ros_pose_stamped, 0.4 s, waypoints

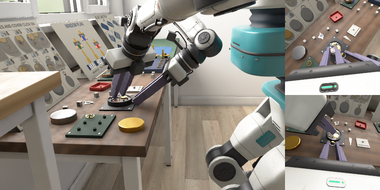R 433 61 19, 79 -6 -62, -7 -100 0, 24. L 492 72 45, 39 -47 -79, -75 -66 2, 18. Base. Camera 337 804 272, 11 -95 -31, -99 -9 -6
right_pose: {position: {x: 0.4325, y: 0.0608, z: 0.0190}, orientation: {x: 0.898, y: -0.031, z: 0.438, w: 0.015}}
right_gripper: {position: 0.0241}
left_pose: {position: {x: 0.4921, y: 0.0719, z: 0.0452}, orientation: {x: 0.864, y: -0.386, z: 0.289, w: 0.143}}
left_gripper: {position: 0.0182}
base: {forward: 0.0000, left: 0.0000, turn_left: 0.000}

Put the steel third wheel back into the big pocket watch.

right_pose: {position: {x: 0.4327, y: 0.0608, z: 0.0193}, orientation: {x: 0.898, y: -0.032, z: 0.438, w: 0.014}}
right_gripper: {position: 0.0137}
left_pose: {position: {x: 0.4921, y: 0.0719, z: 0.0372}, orientation: {x: 0.865, y: -0.383, z: 0.292, w: 0.143}}
left_gripper: {position: 0.0154}
